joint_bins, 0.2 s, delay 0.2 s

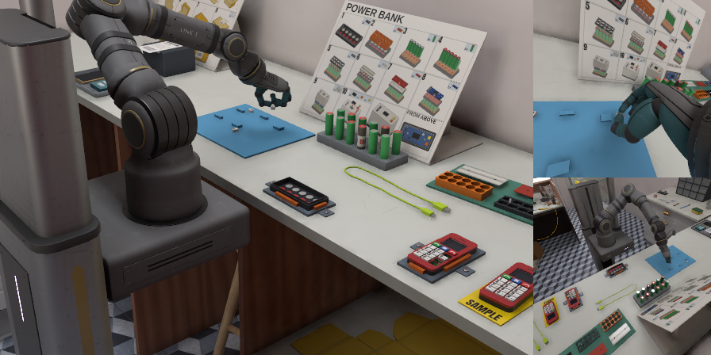R joints -95 56 -76 112 57 26 42, 495 229 66, 20 33 -92, 80 -60 -4, 0, tips 14 29 90, 15 47 92, 6 36 58. Torso joints 506. Base. Camera -500 -971 640, 57 70 -44, 78 -63 0

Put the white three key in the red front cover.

149 96 134 142 120 115 88 0 128 128 128 128 128 128 128 128 128 128 128 128 128
